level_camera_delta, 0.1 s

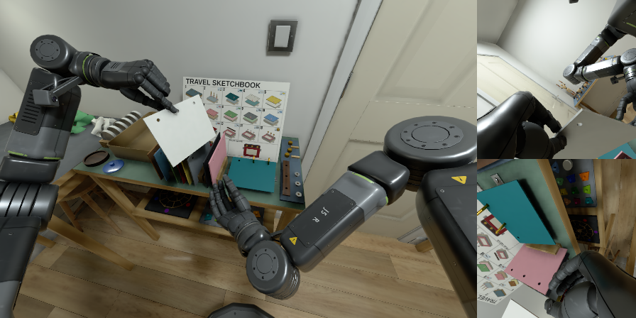R -37 331 266, -42 -36 83, -20 93 30, 13, tips 15 33 125, 21 60 125, 4 60 125, -12 61 122, -28 63 109. L -162 166 354, 64 76 11, -74 58 33, 0, tips 16 -39 124, 18 -52 126, 7 -45 62, -10 -43 56, -22 -42 51. Base. Head 4 33. Camera 1258, -1 68 73, 100 1 0

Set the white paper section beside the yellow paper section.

R489491497513485509501t500501500i500500500l500500500 L488504486491507482501t503485494i501515494m500500500r500500500l500500500 B500500500
